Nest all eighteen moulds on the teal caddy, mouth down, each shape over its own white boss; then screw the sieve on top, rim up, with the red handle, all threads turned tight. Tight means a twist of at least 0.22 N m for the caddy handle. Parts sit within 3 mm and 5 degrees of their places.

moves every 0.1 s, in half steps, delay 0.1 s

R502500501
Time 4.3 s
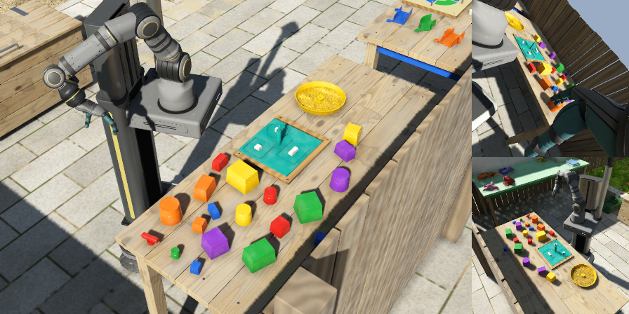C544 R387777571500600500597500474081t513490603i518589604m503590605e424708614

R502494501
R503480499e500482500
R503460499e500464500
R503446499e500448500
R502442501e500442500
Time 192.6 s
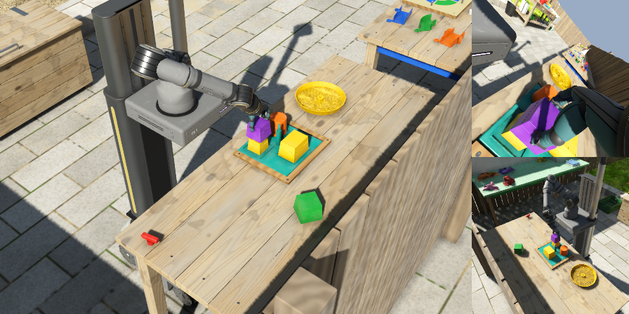C544 R513803606500600500561500579053t513506605i517571605m503571605e433716571

R500506500501500503500
R500514500503498505500
R500530500505498506500
R500544500
R500560500
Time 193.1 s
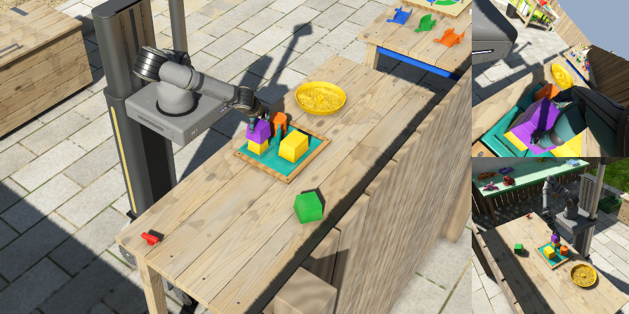C544 R513806606498600501561500579053t513506605i517571605m503571605e435717570

R500568500
R500564500t499513499m501496499
R500552500t499510500i500494500m501497500
R500534500t500503500i500498500m500499500
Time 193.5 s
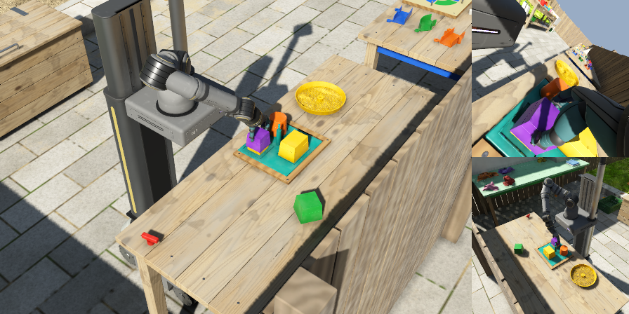C544 R513816606497600502561500579053t512506605i517571605m504571605e439722566

Rt501499500i500501500m499500500
Rt501499500i500501500m499501500
Rt501498500i500502500m500502500
Rt500498500i500502500m500503500
Ri500502500m500502500
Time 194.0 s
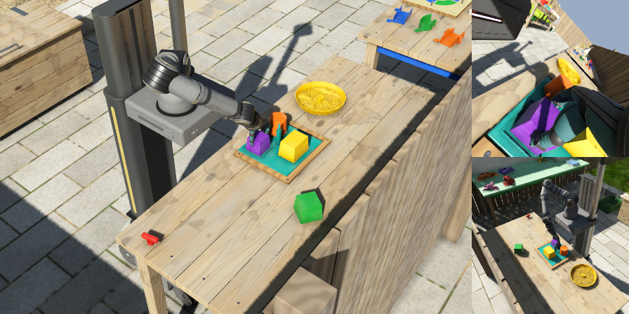C544 R513819606497600502561500579058t513503605i517573605m503574605e442724565

Rt500499500i500503500m500503500
Rt500501500
Rt500501500
Rt501500500
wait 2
R501472496t500497500i500503500m500502500
R506444487500502500500i500504500m500503500
R521428460500508500500t500494500i500506500m500506500
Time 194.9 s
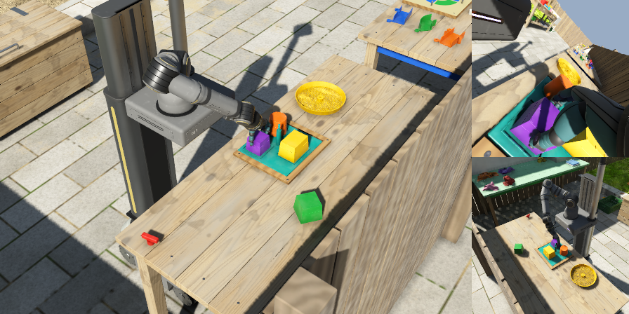C544 R513819606497600502561500579062t513502605i517576605m503577605e441723565

R536432430500516500500
R549454402500524500500t500497500
R558476386500528500500
R563492377498532499500
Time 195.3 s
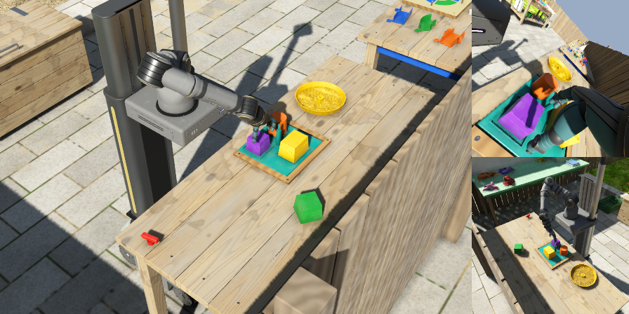C544 R517809597497600502566500575074t513496605i517582605m503582605e437721567

R564498373498532499500
R565500371499532497500e529534482
R563502371499532497500e533538481
R563502371496532499500e539540483
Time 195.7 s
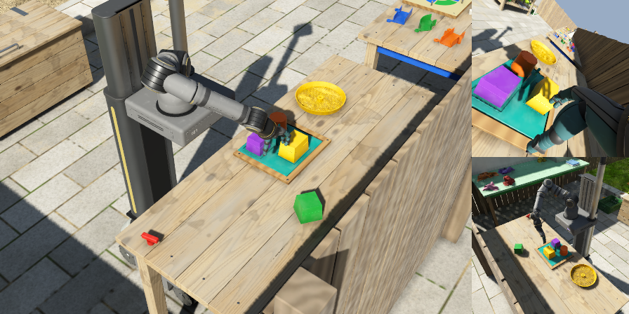C544 R527807578498600502578500563074t513496605i517583605m503582605e441725565

R565504371496532499500e546540485
R565502371496532499500
R565502371498532499500
R565502371498532499500
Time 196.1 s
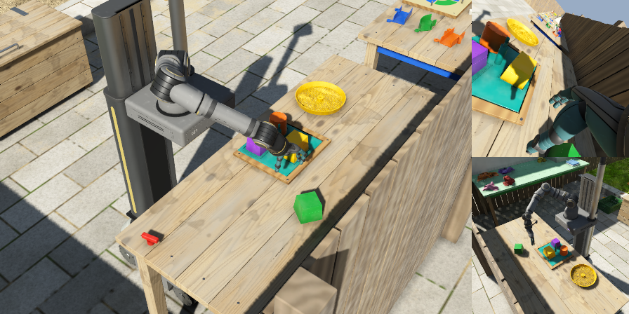C544 R538808557499600501588500548074t513496605i517583605m503582605e448731562

R564504375496532499500
R556512392497528497500
R543518415497522497500
R527520446
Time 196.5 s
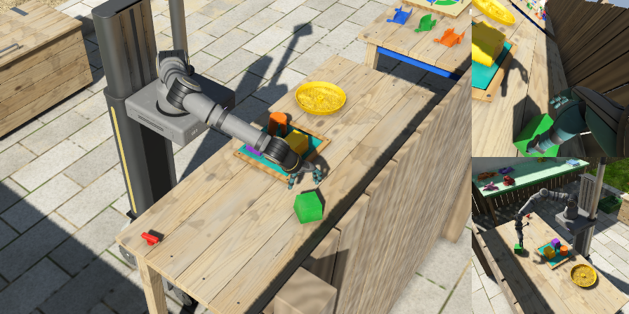C544 R548809537499600501594500533074t513496605i517583605m503582605e459739562

R515514473
R505508489
hold
hold
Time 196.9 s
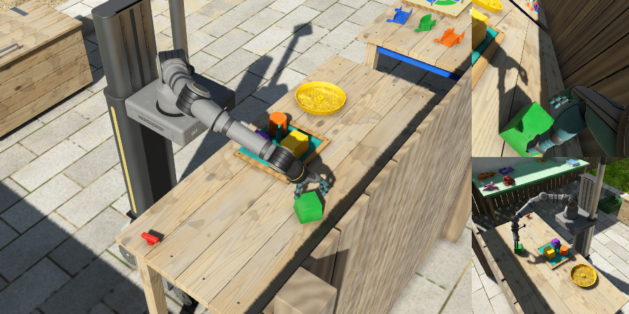C544 R551811531500600500596500528074t513496605i517583605m503582605e464744562

hold
R500506500
R500516500
R500530500
R500540500t500502500i500498500m500498500
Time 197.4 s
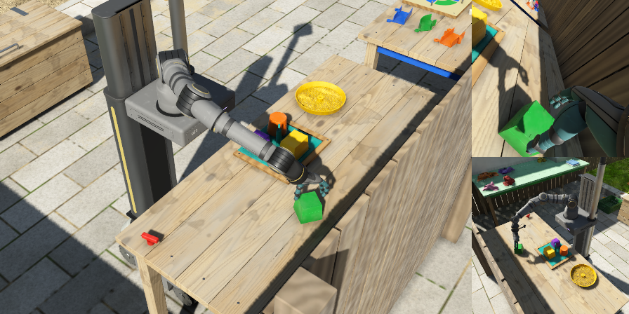C544 R551812531500600500596500527074t513496605i517583605m503582605e464745562

R500542500t500507500i500492500m500492500
R498540499t500511500i500489500m500489500
R499528497t500501500i500499500m501500500
Rt500505500i500498500m501500500
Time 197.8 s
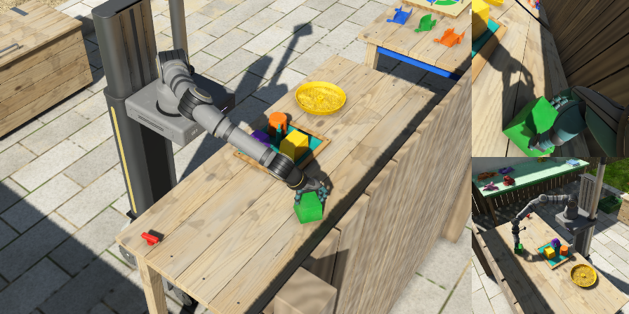C544 R551819531500600500596500527062t513502605i517576606m503576605e465748562

R500508500t500511501i500495501m500499500
Rt500512500i500493500m500496499
Rt500512500i500492500m500495499
Rt501511500m500495500
R497498503
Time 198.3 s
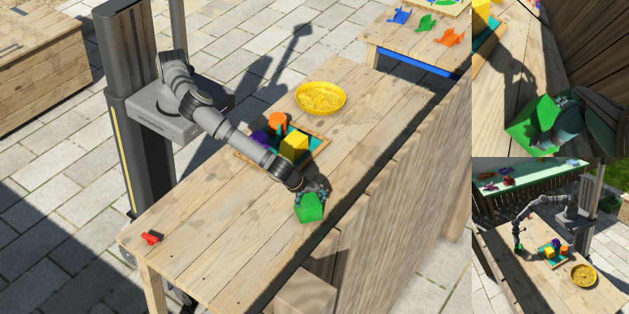C544 R551821530500600500596500527061t513503605i517576605m504577605e465750562

R490482518500496500500m500496500
R481466536500492500500
R465454565500484500500
R453454592500478500500
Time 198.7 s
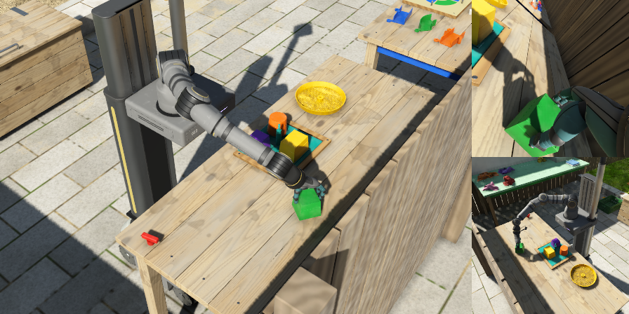C544 R550818534500600500595500530061t513503605i518576605m504576605e463747562

R442456612500474500500
R438458619501472503500e425432506
R437458623501470503500e432438510
R437458623502470501500e436442516
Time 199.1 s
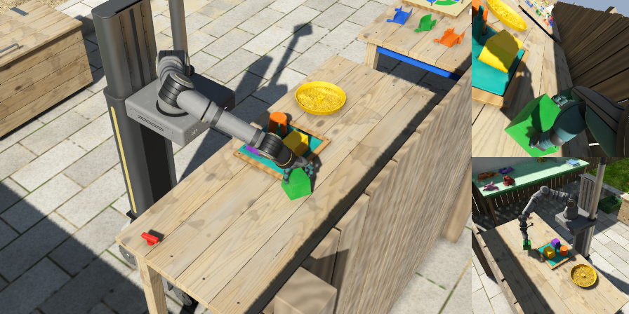C544 R541811551500600500591500542061t513503605i518576605m504576605e452735561

R437458623502470501500e441442522
R435458622502470501500e444446525
R437458623502470501500
R437460623502468501500
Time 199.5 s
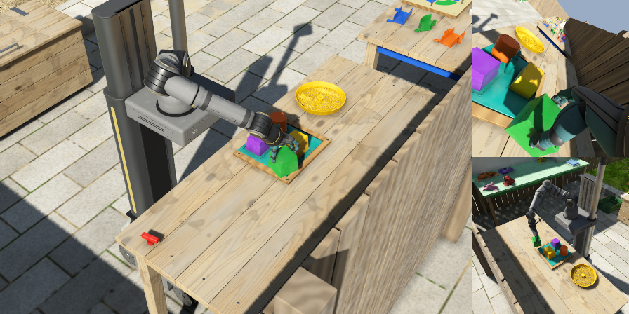C544 R531804570500600500583500556061t513503605i518576605m504576605e442725564

R437460623502468501500
R437460623502470501500
R437460623502470501500
R439468617499470502500
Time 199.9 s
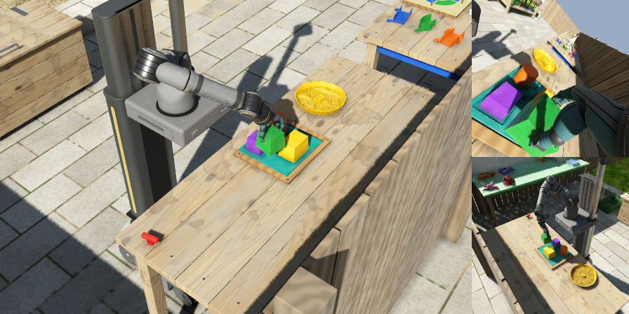C544 R521798589500600500572500569061t513503605i518576605m504576605e435718569

R450494595499476502500
R464522570502482501500
R479530540502490501500
R490526520
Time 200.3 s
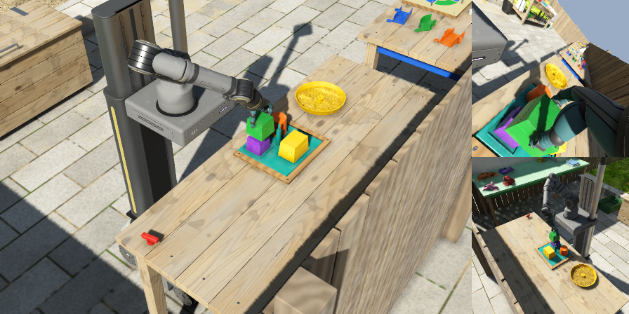C544 R513797604500600500563500578061t513503605i518576605m504576605e431714573

hold
hold
hold
hold
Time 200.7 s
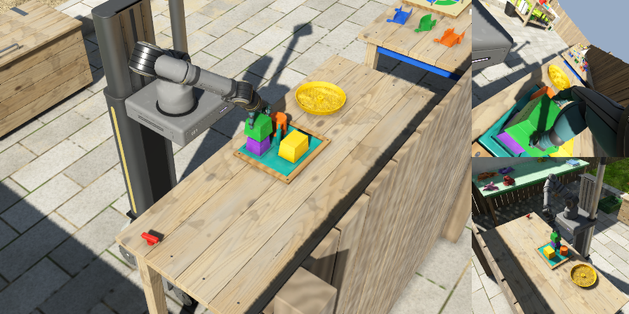C544 R513800606500600500562500579061t513503605i518576605m504576605e432715572

R501508498
R501522498503498499500
R499540497
R498558499
R500570500
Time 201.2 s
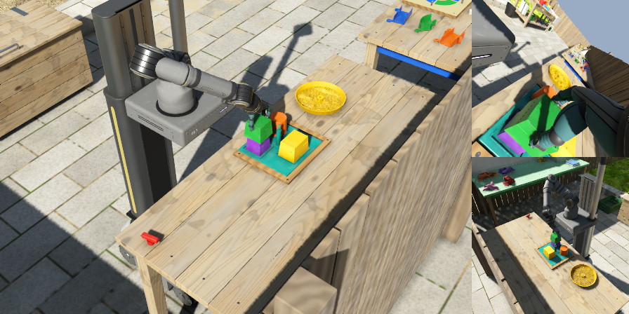C544 R513803606500600501561499579061t513503605i518576605m504576605e433716571

R500574500
R501564498
R500550500t500509500i500494500m500497500
R500532500t500503500i500498500m500499500
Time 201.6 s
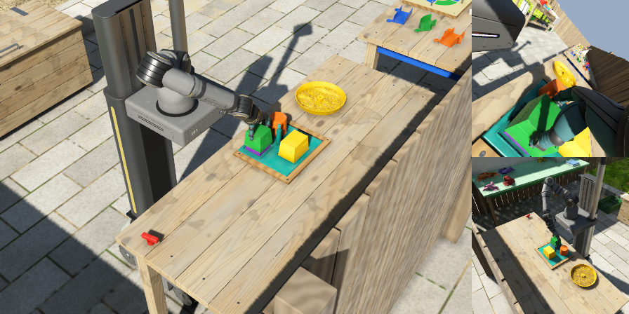C544 R513814606500600501561499579061t513503605i518576605m504576605e438721567

R500518500t500499500i500501500m500501500
Rt500499500i500502500m500502500
Rt500498500i500502500m500502500
Ri500502500m500502500
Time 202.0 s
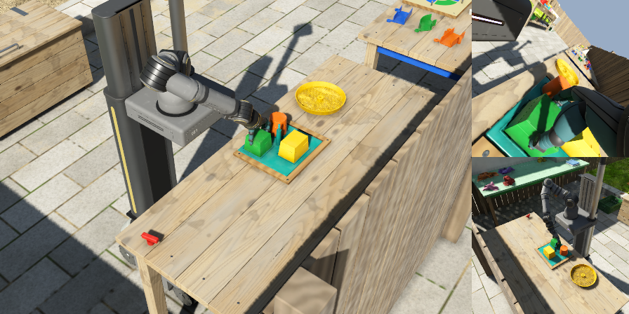C544 R513818606500600501561499579064t513501605i518577605m504577605e440723566

hold
Ri500502500m500502500
Rt500499500
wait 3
R500470500t500497500i500503500m500502500
R500436500t500502500i500497500m500497500
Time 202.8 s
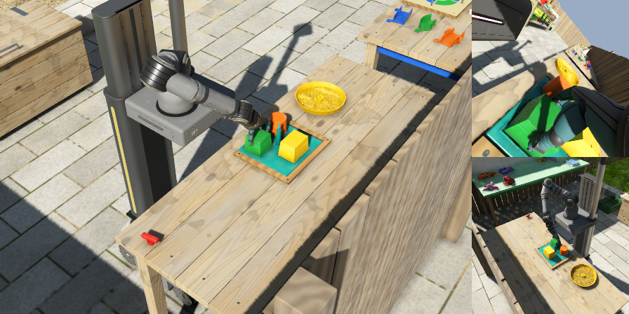C544 R513818606500600501561499579069t513498605i518580605m504580605e440723566

R505402504500502500500t500509500i500491500m500491500
R512388514500504500500t500511500i500488500m500488500
R536410540500510500500t500511500i500489500m500488500
R559446568500518500500t500511500i500489500m500489500
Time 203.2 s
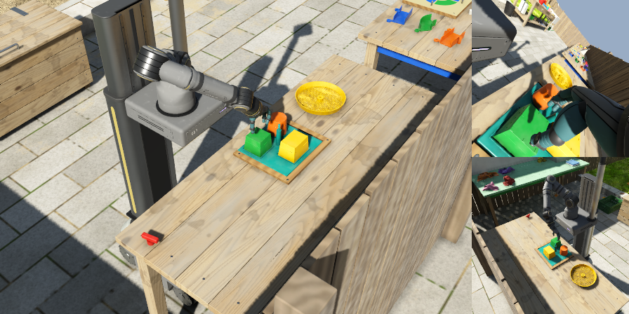C544 R514804607501600501562499578053t513506605i518571605m504571605e435717570

R579484591500522500500t500510500i500495500m500495500
R588510602500526500500t500503500i500495500m500495500
R591524605500526500500t500503500
R593530606501528498500i500497500
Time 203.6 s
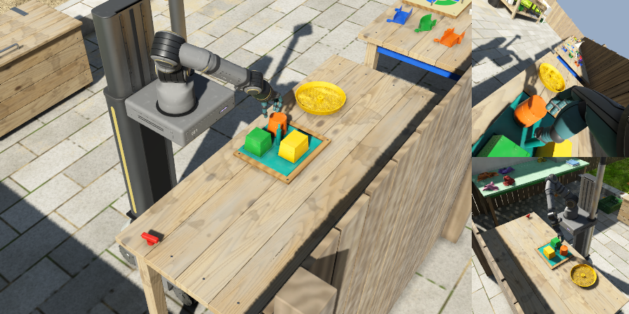C544 R526801620500600500571500570036t513515605i518563605m504563605e447709577

R595532607501528498500t500507499i500495499m500497499
R595532607501528498500t500501500i500499500m500499500
R595532607501528498500i500501500m500501500
R595530605499528497500m500501500
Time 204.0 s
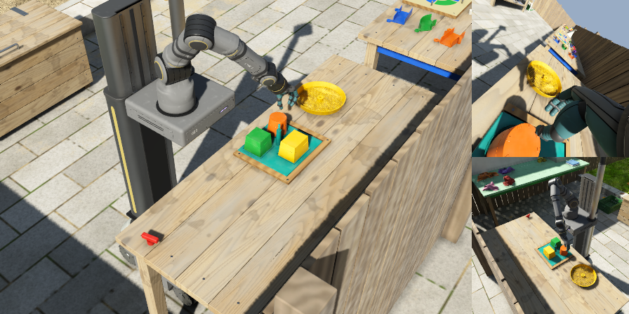C544 R540806637499600501581501559029t513518604i518560605m504561605e469704591

R595530605499528497500
R595530605499528497500
R595532605499528497500
R593532606499528497500
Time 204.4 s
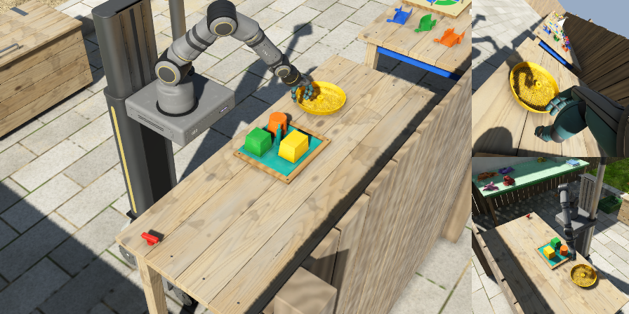C544 R555812654499600501589501546032t513517605i518562605m504561605e484706614

R593532606499528497500
R592532604499526497500
R579536591497522497500
R562536571497516497500
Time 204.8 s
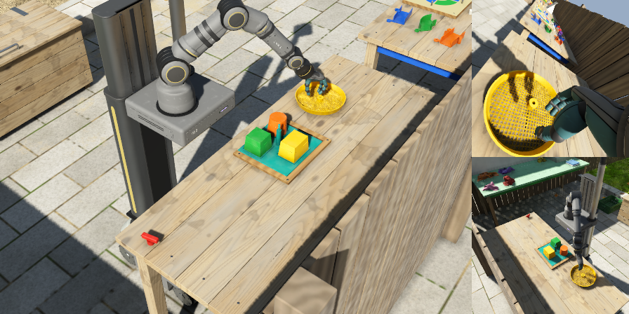C544 R570817671498600501595501532032t513517605i518562605m504561605e492715637

R538530545499510497500
R520522523499506497500
hold
R502506501
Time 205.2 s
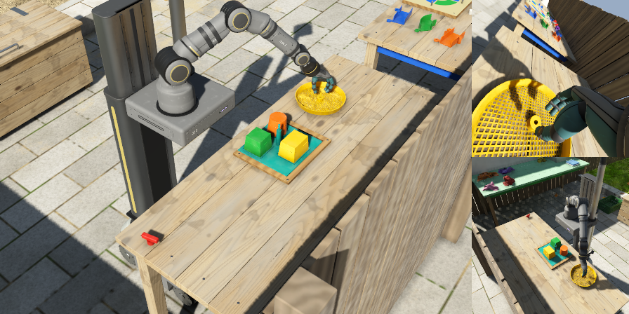C544 R576822678499600500596501526032t513517605i518562605m504561605e493725650

hold
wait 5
R499498496
hold
hold
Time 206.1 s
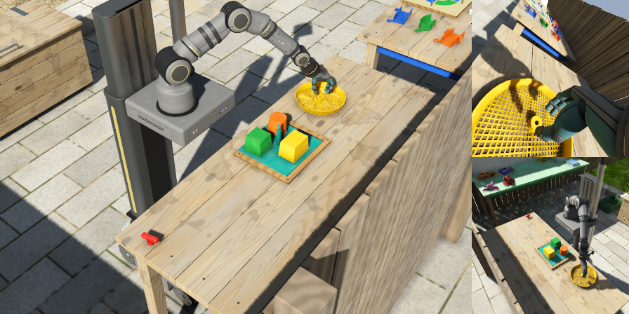C544 R576822678500600500597500526032t513517605i518562605m504561605e493726651

R499498497
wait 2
R498510499
R500522500t500504500i500497500m500498500
R500538500t500506500i500495500m500495500
R501546498t500506500i500495500
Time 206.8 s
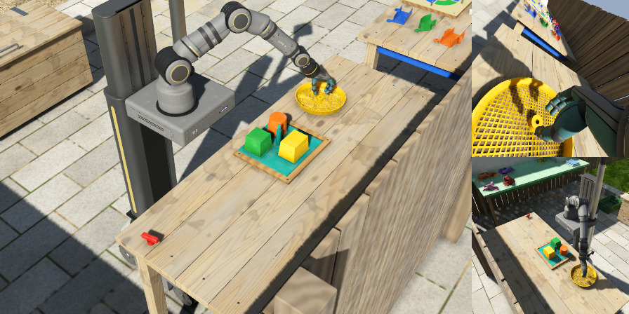C544 R576823678500600500597500526031t513518605i518561605m504561605e494726651

R499536497t500506500i500495500m500495500
R499522497t500505500i500495500m500495500
Rt500500499i500499500
Rt500504499i500497499m500499500
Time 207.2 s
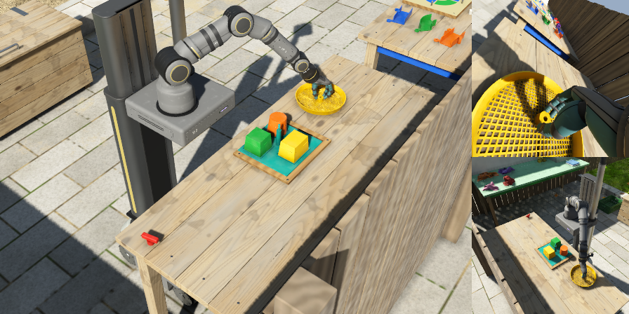C544 R576829678500600500597500526020t513523605i518556606m504555605e495730651

Rt501512497i500493498m500498499
Rt502519494i500489497m500496498
R499496497t502521493i499488496m500495498
R497468495i499487496
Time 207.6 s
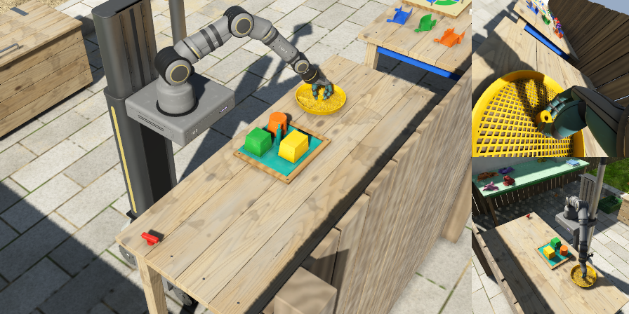C544 R576830678500600500597500526018t513525604i518556605m504554605e496730651

R493436487t502519494
R480404469
R466392448
R449400421
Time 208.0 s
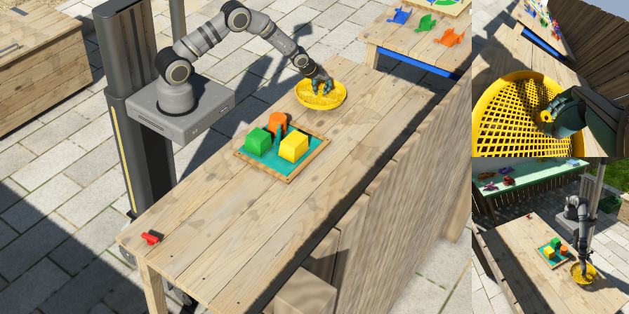C544 R574820676500600500597500526017t513525604i518556605m503554605e493724649

R436418403
R426438387
R419452381
R416458378
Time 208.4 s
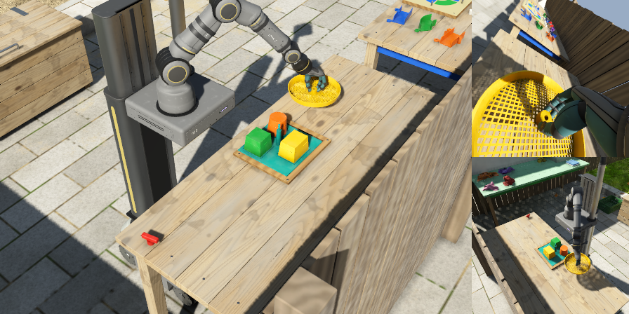C544 R565807661500600500597500526017t513525604i518556605m503554605e486709638

R416462378
R418464379
R421464382
R426466387
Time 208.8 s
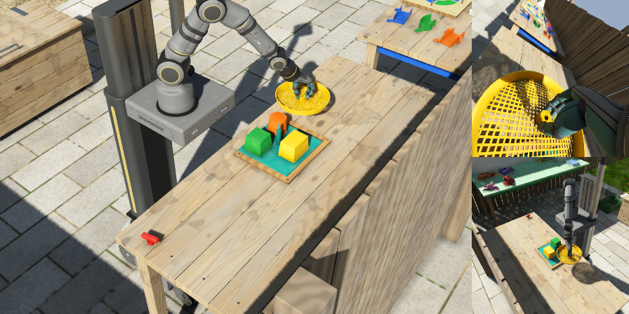C544 R552802642500600500597500526017t513525604i518556605m503554605e476699622

R429468392
R432470395
R432470395
R434474396
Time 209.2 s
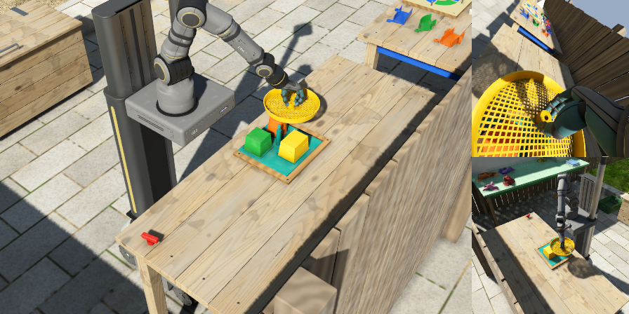C544 R541797625500600500597500526017t513525604i518556605m503554605e463695607

R442498411
R457526430
R473534458
R486526477
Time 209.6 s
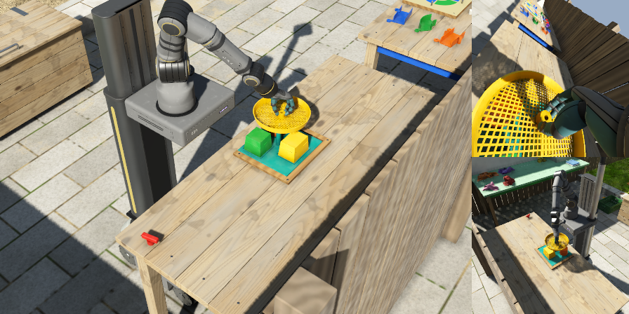C544 R532797612500600500596500526017t513525604i518556605m503554605e452696597

hold
hold
hold
hold
R499506497502500501500
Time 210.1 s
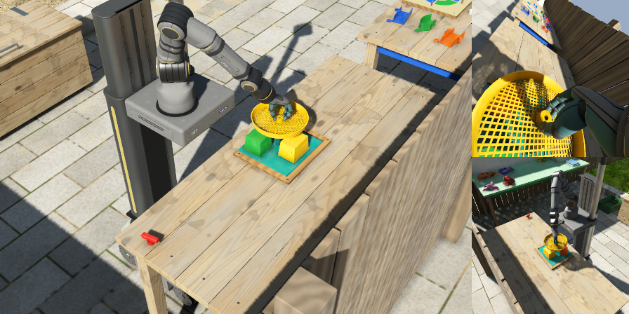C544 R531800610500600500597500526017t513525604i518556605m503554605e452697594

R499512497504500499500
R499518497
R499518497
R499518497
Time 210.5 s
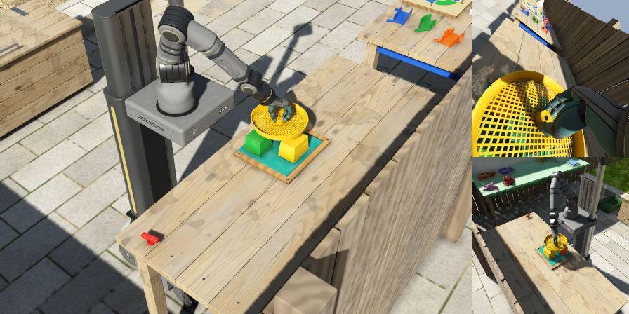C544 R531802610500600502597500526017t513525604i518556605m503554605e452698592

R499516497
hold
hold
hold
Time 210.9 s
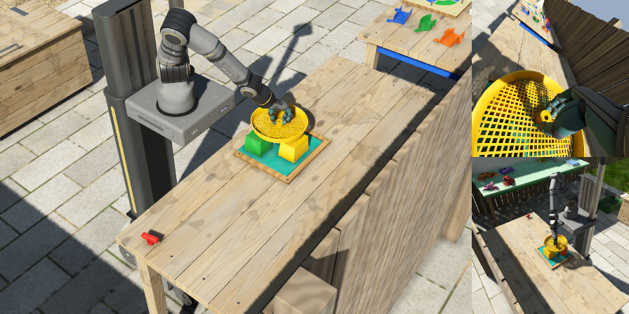C544 R531804610500600502597499526017t513525604i518556605m503554605e454699590

hold
R501516498
R501530498t503518494i499486495m500494497
R501536498
R498532499t502514496i499489497m500496498
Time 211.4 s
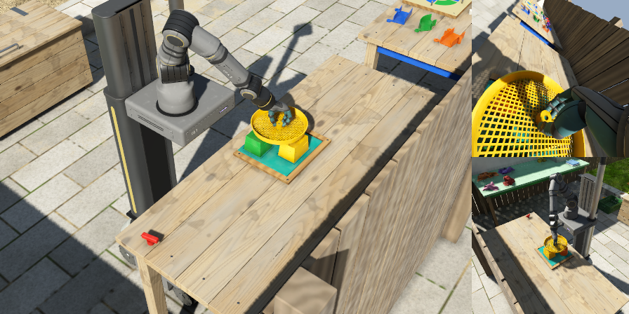C544 R531807610500600502597499526017t513525604i518556605m503554605e455700589

R498520499t500505499i500497499m500499500
Rt499500500i500501500m500501501
Rt499499500i500501500m500502500
Rt500498500i500502500m500502500
